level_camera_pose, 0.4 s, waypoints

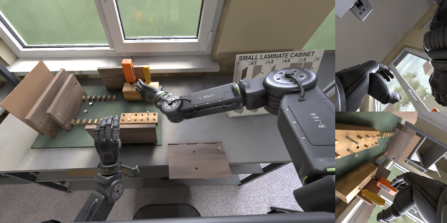R -71 415 454, 2 25 97, -100 0 2, 70, tips 13 -2 104, 18 81 105, 4 81 105, -10 82 102, -24 82 89. L -161 375 245, -4 -15 99, -13 98 14, 37, tips 12 -15 105, 18 -64 105, 3 -64 105, -10 -64 102, -23 -66 91. Base. Head -2 52. Camera 1343, 0 79 61, 100 0 0
R482604364502525597400500502070t500500500i500500500m500500500r500500500l500500500 L460594311496485599487598514037t500500500i500500500m500500500r500500500l500500500 B500500500 E500500

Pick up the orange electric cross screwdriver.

R482604363502525597400500502070 L460594311496485599487598514036t500501500l500499500 B530531500 E499500
